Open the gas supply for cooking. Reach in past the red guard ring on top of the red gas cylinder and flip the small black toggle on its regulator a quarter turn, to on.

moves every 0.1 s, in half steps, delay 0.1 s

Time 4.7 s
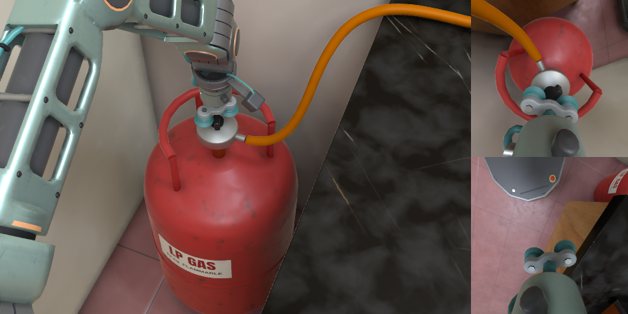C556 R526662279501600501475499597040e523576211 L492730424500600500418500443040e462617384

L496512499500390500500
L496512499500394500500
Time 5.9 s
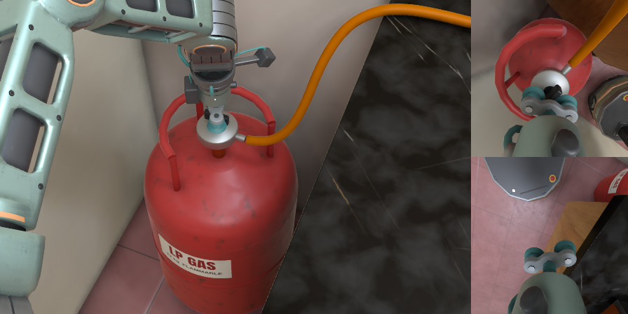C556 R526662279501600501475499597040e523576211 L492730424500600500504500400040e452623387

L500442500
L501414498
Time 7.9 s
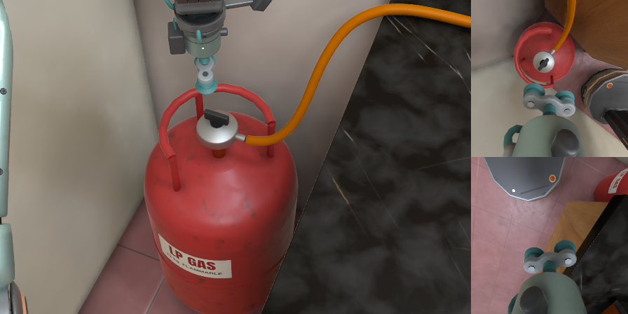C556 R526662279501600501475500597040e523576211 L489694418500600500505500400040e440601380

hold
hold
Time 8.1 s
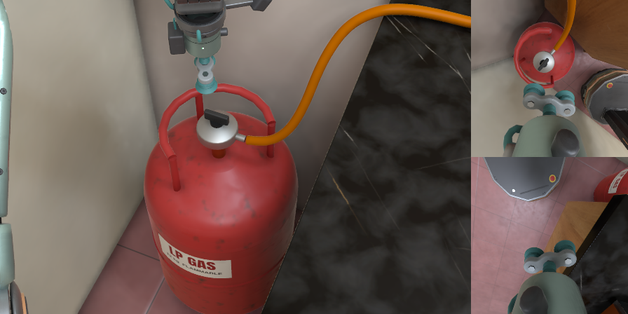C556 R526662279501600501475500597040e523576211 L489694418500600500505500400040e440601380

done
